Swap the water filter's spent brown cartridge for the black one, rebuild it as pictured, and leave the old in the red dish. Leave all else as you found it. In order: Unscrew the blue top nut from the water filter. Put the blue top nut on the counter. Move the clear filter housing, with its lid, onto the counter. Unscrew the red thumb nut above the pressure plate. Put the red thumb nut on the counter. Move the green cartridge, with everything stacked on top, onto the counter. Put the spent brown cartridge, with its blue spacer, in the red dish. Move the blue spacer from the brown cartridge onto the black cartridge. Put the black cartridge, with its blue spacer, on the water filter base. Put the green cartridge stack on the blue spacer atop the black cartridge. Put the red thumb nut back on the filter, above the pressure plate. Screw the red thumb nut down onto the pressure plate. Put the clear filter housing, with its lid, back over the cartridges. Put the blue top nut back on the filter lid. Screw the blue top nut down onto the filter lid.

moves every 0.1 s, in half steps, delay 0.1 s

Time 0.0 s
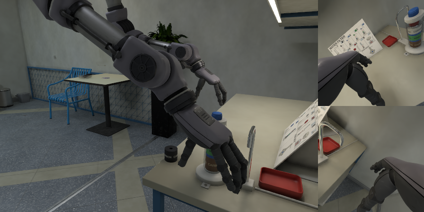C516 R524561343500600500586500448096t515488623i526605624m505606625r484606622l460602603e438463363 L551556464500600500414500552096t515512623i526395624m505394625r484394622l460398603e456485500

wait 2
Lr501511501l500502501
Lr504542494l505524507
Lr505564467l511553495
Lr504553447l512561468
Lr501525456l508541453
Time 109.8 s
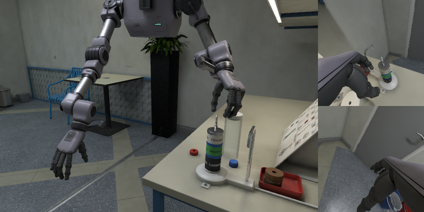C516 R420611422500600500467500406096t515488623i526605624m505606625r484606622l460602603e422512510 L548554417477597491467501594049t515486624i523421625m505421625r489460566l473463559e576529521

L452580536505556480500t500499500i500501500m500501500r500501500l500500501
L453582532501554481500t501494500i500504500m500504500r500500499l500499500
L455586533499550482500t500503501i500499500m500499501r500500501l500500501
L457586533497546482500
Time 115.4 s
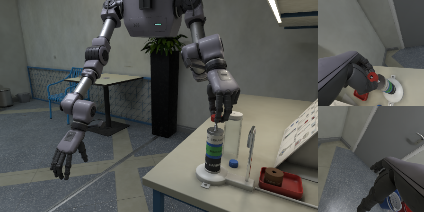C516 R420611422500600500467500406096t515488623i526605624m505606625r484606622l460602603e423513510 L541553397500600500482500598023t515472624i522434625m505433625r488458556l472461551e550529498

L500532500
L500518500
hold
hold
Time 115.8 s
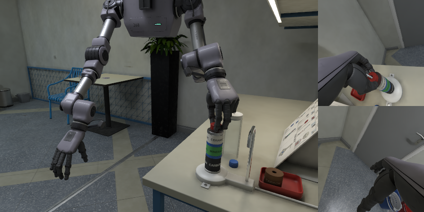C516 R420611422500600500467500406096t515488623i526605624m505606625r484606622l460602603e423513510 L541557397500600500482500598023t515472624i522434625m505434625r488458556l472461551e550530499

L501504502500546500500
L501504502500592500500
L502502501500612500500
L502502499500612500500
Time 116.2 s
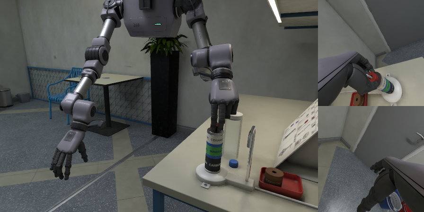C516 R420611422500600500467500406096t515488623i526605624m505606625r484606622l460602603e423513510 L541557397501600500536500593023t516472624i522435625m505434624r488458556l472461551e563526497

L502502499500610500500
L502502499501614502500
L502502499501614502500
L501502498501610502500
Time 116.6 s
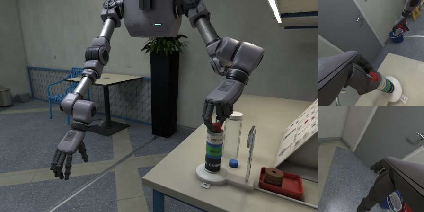C516 R420611422500600500467500406096t515488623i526605624m505606625r484606622l460602603e423513510 L541557397501600500593499537023t517472624i522435625m505434624r488458556l472461551e569516484

L499502498502610501500t498484496r500499500l500499500
L499502498502600499500t498486497i500507498m500505499
L498500499500570500500t499494499i500503500m500502500
L496500499501530502500t500501500i500501500m500501500r500501500l500501500
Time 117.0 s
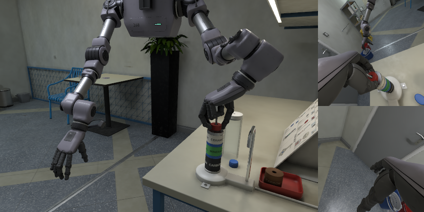C516 R420611422500600500467500406096t515488623i526605624m505606625r484606622l460602603e423513510 L542557397500600500595499470023t517472624i522434625m505434625r488457556l472460551e555502465

Li500499500m500500499
Lt500501500m500499500
Li500499500m500498500
L498500501t499501500i500498500m500497500
